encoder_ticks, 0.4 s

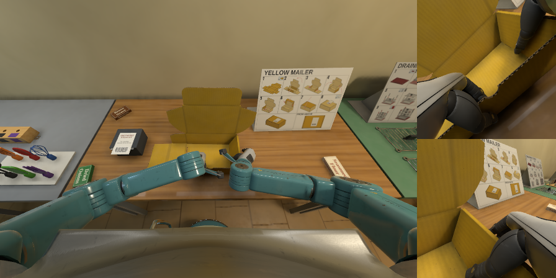R joints 39 30 -82 111 -11 -99 149, 435 -135 28, 49 25 -83, 48 -88 2, 46, tips 17 8 126, 20 87 129, 4 51 124. L joints 35 19 -71 111 10 -93 72, 359 30 21, -18 -1 -98, -98 1 18, 0, tips 16 -36 124, 21 -48 123, 5 -49 122. Torso joints 348. Base. Head 0 55. Camera 125 0 593, 58 0 -82, 0 -100 0
2489,2387,1114,3307,1923,924,3740,46,17,8,126,20,87,129,4,51,124,2451,2265,1244,3315,2158,985,2872,0,16,-36,124,21,-48,123,5,-49,122,348,0,0,2048,2047,2671

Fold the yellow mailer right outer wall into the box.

2480,2411,1120,3323,1919,961,3760,13,16,30,124,20,78,129,5,41,119,2447,2269,1242,3304,2160,990,2869,0,19,-67,110,19,-33,115,5,-43,119,347,0,0,2048,2047,2671
